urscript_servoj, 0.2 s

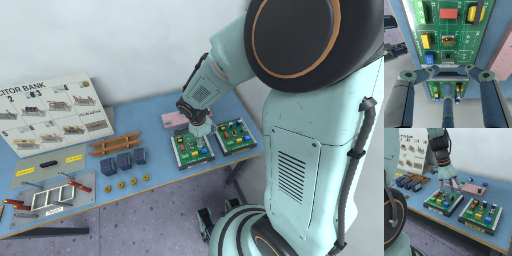R joints -16 16 127 -27 34 67, 351 48 893, 2 -22 -98, 88 -45 12, 40, tips 0 -28 146, 24 15 146, -24 14 146. Torso joints 255. Base. Camera 41 191 1489, 52 -15 -84, -28 -96 0
servoj([-0.2735, 0.2800, 2.2107, -0.4779, 0.5938, 1.1662])
rq_move(184)
set_thumb([0.000, -0.028, 0.146])
set_index([0.024, 0.015, 0.146])
set_middle([-0.024, 0.014, 0.146])
set_torso([0.255])
set_base([0.000, 0.000, 0.0000])

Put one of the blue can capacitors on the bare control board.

servoj([-0.2519, 0.2785, 2.1807, -0.4457, 0.6107, 1.1202])
rq_move(182)
set_thumb([0.000, -0.029, 0.146])
set_middle([-0.025, 0.014, 0.146])
